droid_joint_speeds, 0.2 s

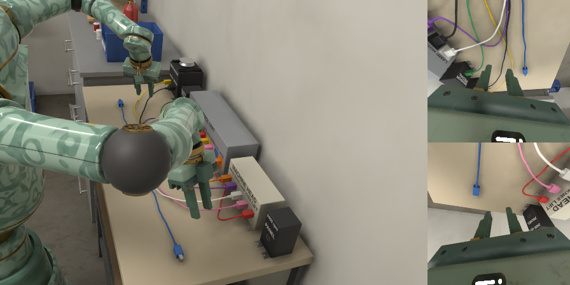R joints 115 47 -118 116 -136 102 -84, 480 -283 109, 20 -33 -92, 86 52 0, 32. L joints 110 51 -110 116 -138 105 -87, 476 287 112, 18 27 -95, -87 50 -2, 32. Torso joints 308. Base. Camera 210 -870 705, 36 76 -54, 93 -35 12

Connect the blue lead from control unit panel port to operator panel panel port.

[-0.11, 0.07, -0.02, 0.09, -0.07, 0.21, 0.60, 0.71, -0.02, 0.43, -0.08, 0.05, -0.06, 0.10, 0.26, 0.71, 0.000, 0.000, 0.000, 0.00]
